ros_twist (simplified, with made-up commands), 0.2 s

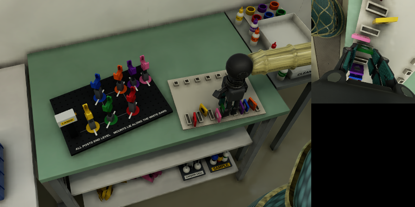R 560 -220 850, 0 -1 -100, 96 -28 0, 40. Camera 82 354 1849, 51 -27 -81, -49 -87 -1

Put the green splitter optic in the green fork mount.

twist: {linear: {x: 0.001, y: 0.000, z: 0.047}, angular: {x: 0.00, y: 0.00, z: 0.00}}
gripper: {position: 0.037}
